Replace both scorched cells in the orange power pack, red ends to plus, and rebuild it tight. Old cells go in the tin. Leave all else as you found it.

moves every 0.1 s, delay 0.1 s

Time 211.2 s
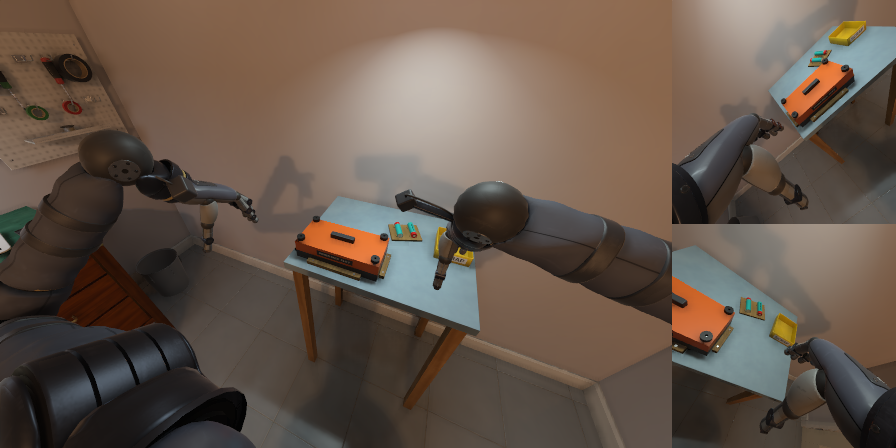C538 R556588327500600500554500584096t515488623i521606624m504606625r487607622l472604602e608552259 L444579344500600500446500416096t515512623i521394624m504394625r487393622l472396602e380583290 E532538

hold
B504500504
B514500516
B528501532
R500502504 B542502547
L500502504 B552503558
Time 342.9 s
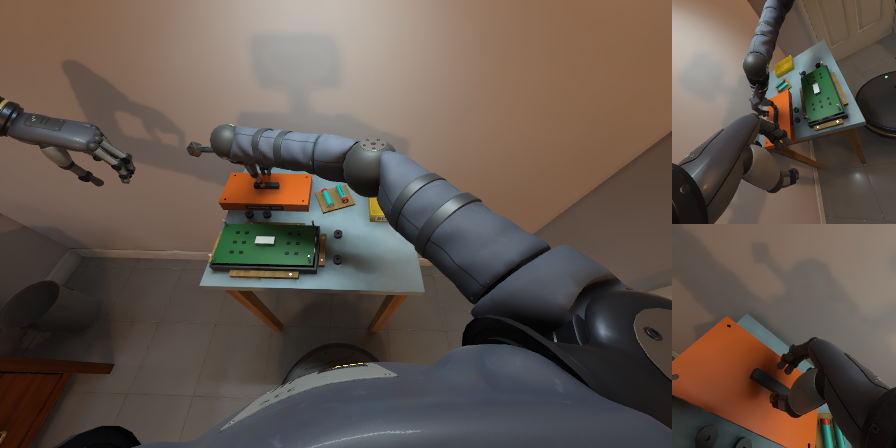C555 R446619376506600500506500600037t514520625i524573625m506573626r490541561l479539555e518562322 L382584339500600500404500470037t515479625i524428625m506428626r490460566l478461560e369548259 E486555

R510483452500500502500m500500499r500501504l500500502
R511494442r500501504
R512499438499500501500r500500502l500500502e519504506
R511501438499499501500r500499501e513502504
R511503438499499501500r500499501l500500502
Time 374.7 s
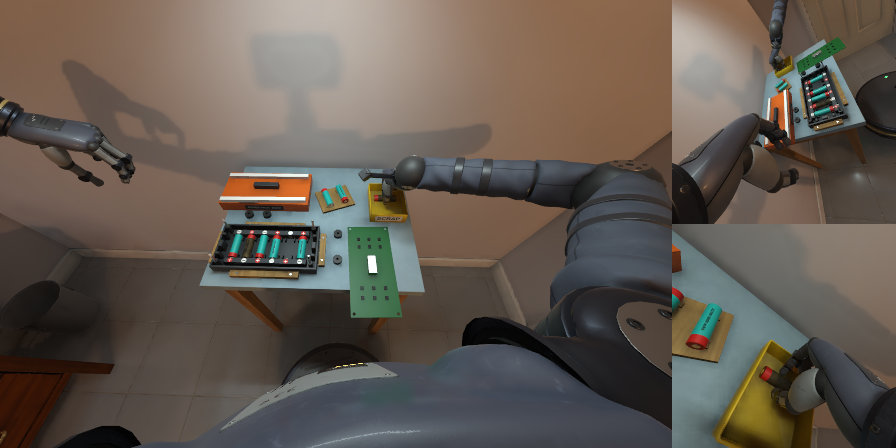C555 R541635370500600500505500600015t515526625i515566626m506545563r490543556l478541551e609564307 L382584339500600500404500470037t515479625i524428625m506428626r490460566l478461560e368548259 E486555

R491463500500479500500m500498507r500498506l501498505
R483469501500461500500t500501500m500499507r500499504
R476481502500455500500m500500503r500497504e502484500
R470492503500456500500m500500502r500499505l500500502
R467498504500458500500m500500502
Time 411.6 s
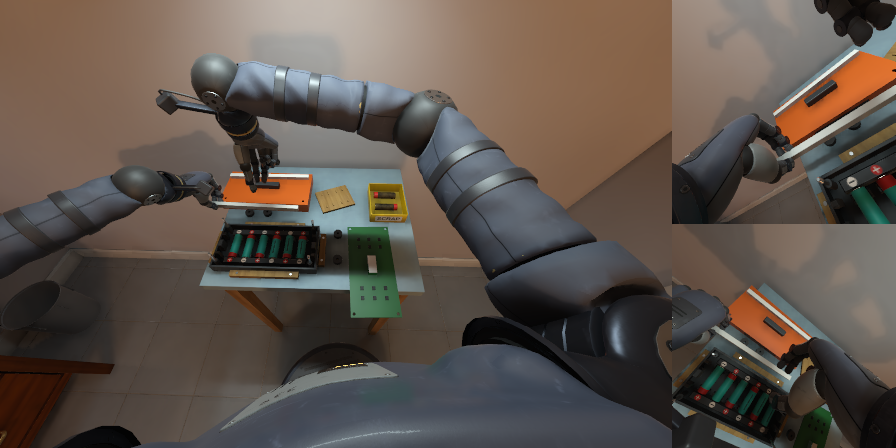C555 R455594345498593463504537593038t515520624i524573625m507573625r490540566l479539560e535550329 L417621353501600508495508400007t515463624i523442626m506442625r490458556l478459551e369563259 E486555

hold
L501487497509500499500
L503475494518500499500
L505474489524500498500
L507481487527501498500
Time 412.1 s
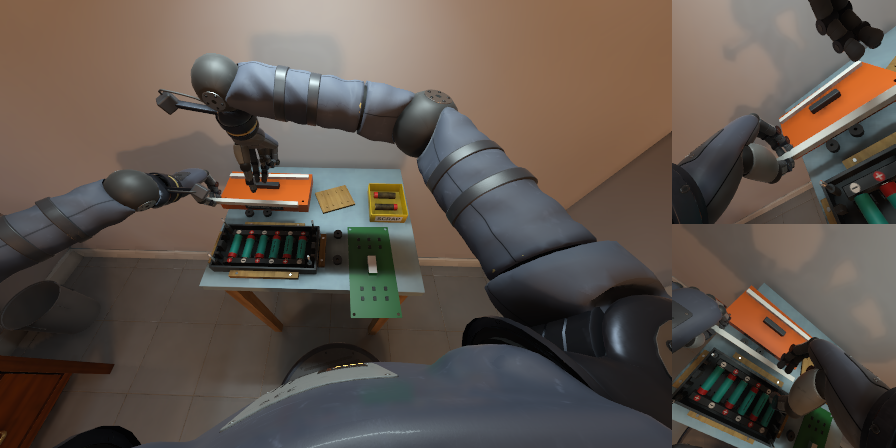C555 R455594345498593463504537593038t515520624i524573625m507573625r490540566l479539560e535550329 L418614352502597525495525403007t515463624i523442626m506442625r490458556l478459551e366564251 E486555

L509489486527501498500
L511495486526501498500
L511498486525501498500
L511499486525501498500e504526478
L511500486525502498500e507529480
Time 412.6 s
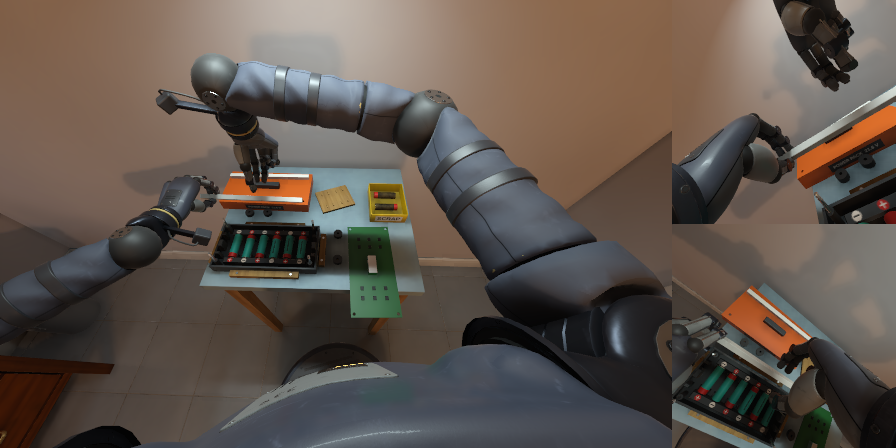C555 R455594345498593463504537593038t515520624i524573625m507573625r490540566l479539560e535550329 L423608346506574567495567426007t515463624i523442625m506442625r490458556l478459551e365577236 E486555

L512500486525502498500e512536480
L511502486525501498500e514536483
L510502487526501498500e515531490
L510501489523501498500e513524497
L507500493513501499500
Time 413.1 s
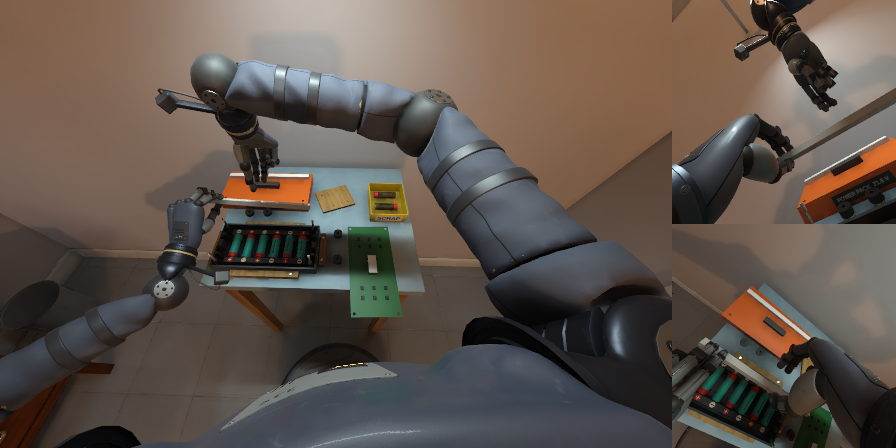C555 R455594345498593463504537593038t515520624i524573625m507573625r490540566l479539560e535550329 L428607340510536593497593464007t515463624i523442625m506442625r490458556l478459551e372593229 E486555

L503500498t503474489m500514493r500499499
L500500500501500500500
hold
hold
R501507495501503502500t500505500i500495500m500495500
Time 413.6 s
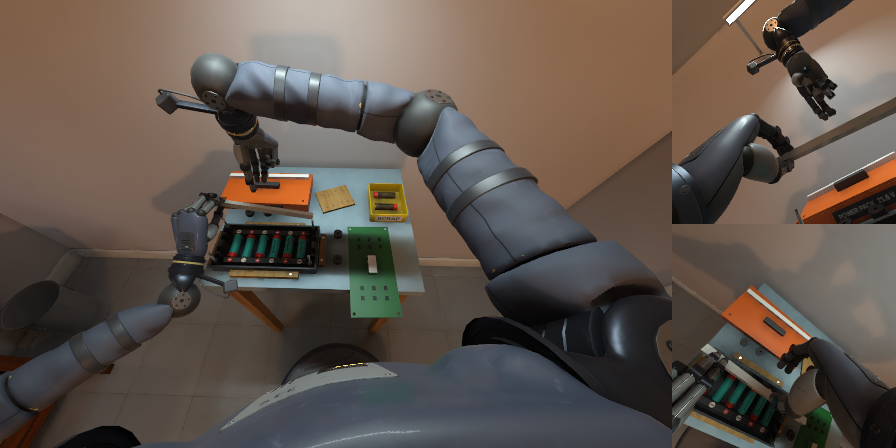C555 R455594345498593463504537593038t515520624i524573625m507573625r490540566l479539560e535550329 L430607339511529595498596471006t514463624i523443625m508442625r490457556l478459551e372594229 E486555

R502515490502505504500
R503519488502506505500t500505500i500495500m500496500
R503518489502506505500t501512497i499494498m500495498r500501499l500500499
R501516491502504503500t500501500i500499500m500499500r499500500l500500499 Lt505474489
R499514494t501509498i499495499m500495499r500500499l500500499
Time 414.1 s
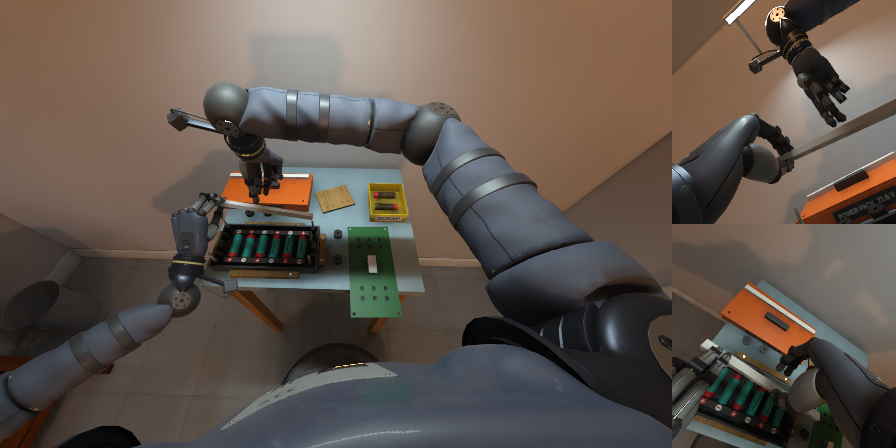C555 R455602341488594467510534593020t516531623i524565624m507566624r490540565l479539559e539557330 L429606339511529595498596471006t514463624i523443625m508442625r490457556l478459551e372594229 E486555

R498513495t501517494i499490498m499491497r500500497l500500497
R498512496t499496501i500502501m500502501r500500501l500500501
R499507497t499488503
Rt499484504i501508501r500500502
Ri500503500 Lt506473489i498510496m497515492
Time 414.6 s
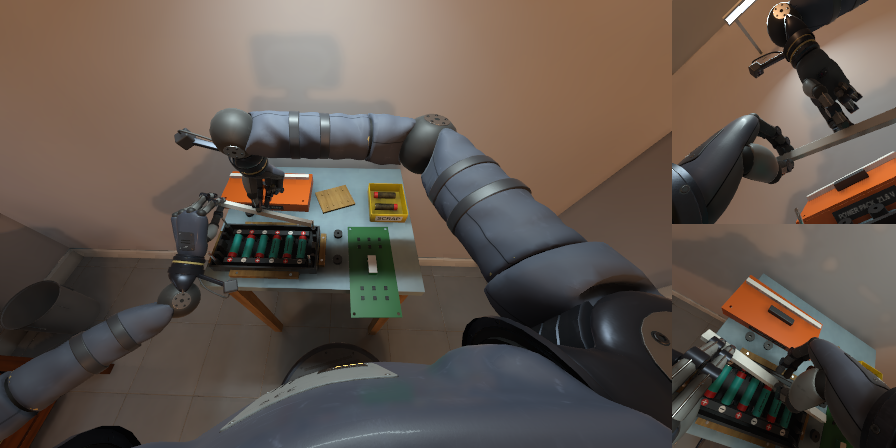C555 R454607338488594467511534593022t515529624i524566626m506566625r490540566l479539560e539560329 L430607339511529595498596471006t514463624i523443625m508441625r490457556l478459551e372594229 E486555

Rt500499500i500501500
Rt500508500i500496500m500496500
Rt500507500i500495500m500495500
Rt500506500i500495500m500495500
Rt500505500i500495500m500495500
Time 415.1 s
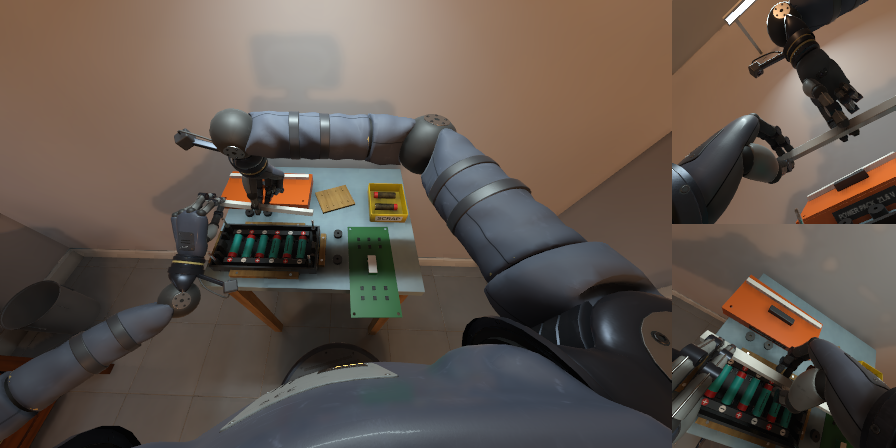C555 R454607338488594467510534593018t515531625i524564625m506563625r490540566l479539560e539560329 L430606339511529595498596471007t514464625i523443625m506442625r490457556l478459551e372594229 E486555

Rt500505500i500495500m500495500
Rt500505500i500495500m500495500
Rt500502499i500499499m500499499
Rt501508497i499497499m499496498r500500499l500500499
Rt501515495i499494498m499494497r500500497l501500497
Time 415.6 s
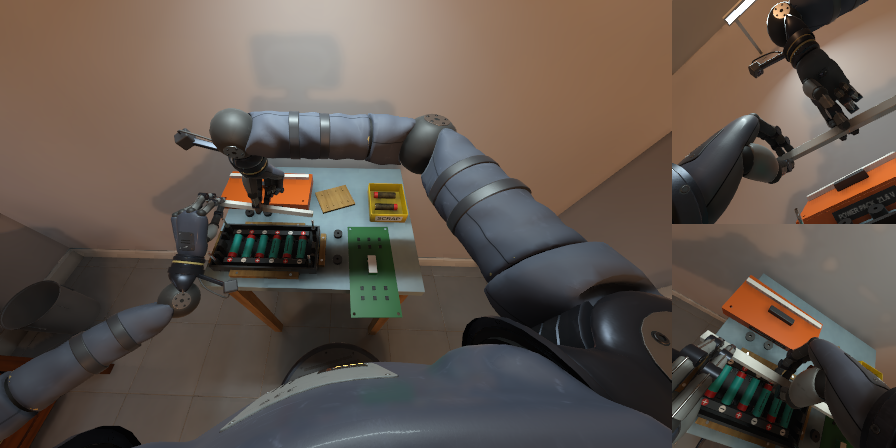C555 R454607339488594467510534593011t515534625i524560625m506560626r490540566l478539560e539560329 L430606339511529595498596471007t514464625i523443625m506442625r490457556l478459551e372594229 E486555

Rt502518493i498492497m499491496
Rt502517494r500500497l501501497
Rt502517494i499492497r500500497l501500497
Rr500500497l500500498
Rr500500497l500500498
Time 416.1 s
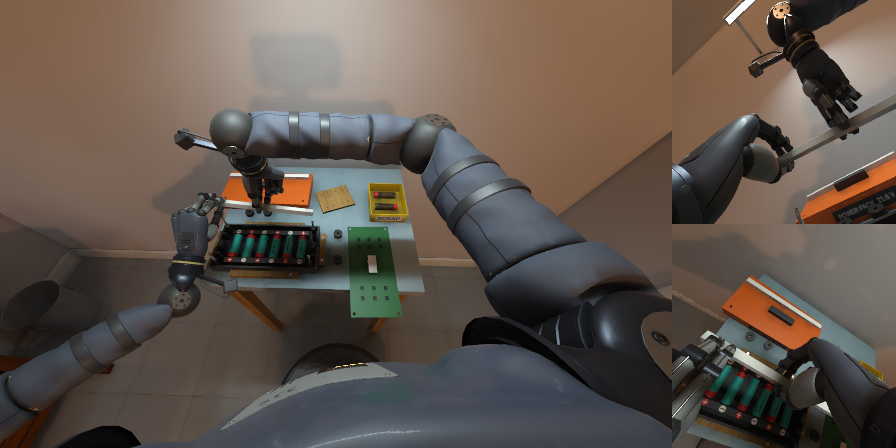C555 R454607339488594467510534594009t515535624i524559625m506559625r490540561l479539555e539560329 L430607339511529595498596471007t514464625i523443625m506442625r490457556l478459551e372594229 E486555

hold
Rr500501497l500501498 Lt505479492i499509497m500511495
Lt502493498i500503499m500504498
Lt500501500i500499500m500499500
Rr499501499l500501499 Lt500502500i499498500m499498500
